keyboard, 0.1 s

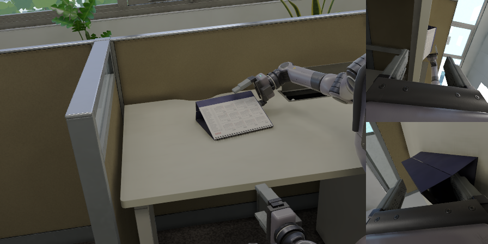R 177 559 1335, -88 40 -24, 39 92 11, 94. L 151 611 782, -27 1 96, 1 -100 1, 76. Camera 618, -4 43 90, 100 8 0

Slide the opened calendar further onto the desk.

-
